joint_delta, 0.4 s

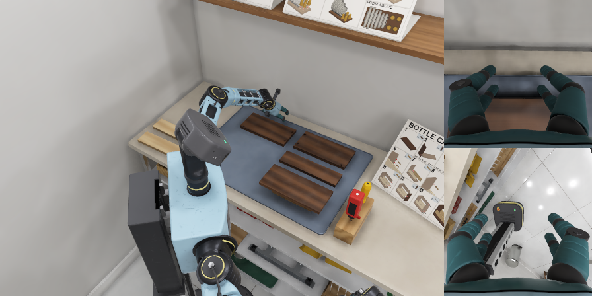R joints 104 86 -97 113 -75 90 -61, 401 -345 210, 0 21 -98, -1 -98 -21, 95, tips 19 -56 131, 19 56 131, -19 56 131, -19 -56 131. L joints 85 79 -119 58 -94 30 -54, 470 731 44, 41 41 -82, 71 -71 0, 70, tips 19 43 131, 19 -43 131, -19 -43 131, -19 43 131. Torso joints 755. Base. Camera 87 -698 1291, 4 71 -71, 99 -14 -8

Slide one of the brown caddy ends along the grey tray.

R500501500501500500500501t500500500i500500500m500500500r500499500 L484507489524470476543501t500500500i500500500m500500500r500500500
